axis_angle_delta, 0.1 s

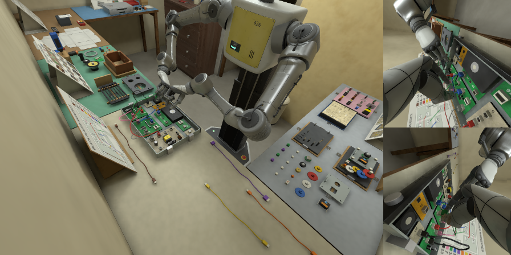R 483 -265 87, 75 5 -66, -3 100 4, 0, tips 17 41 134, 17 66 136, 7 48 68, -12 47 60. L 489 -127 118, 70 0 -72, 0 100 0, 10, tips 15 -32 134, 16 -69 136, 7 -47 80, -11 -44 71. Base. Camera 896 491 760, -47 -48 -74, -77 63 7

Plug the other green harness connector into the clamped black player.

right position: -0.2 0.2 -2.4; rotation: -0.16 0.56 0.81 0.1; thumb: 0.4 3.8 -2.0; index: 0.8 -4.2 -2.4; middle: 0.0 -0.1 0.0; ring: 0.0 -0.1 0.0
left position: -0.1 0.2 -0.1; rotation: 0.30 0.92 0.24 0.1; gripper: 1.1; thumb: 0.0 0.1 0.0; index: 0.0 0.0 0.0; middle: 0.0 0.0 0.0; ring: 0.0 0.0 0.0
base: 0.0 0.0 0.0
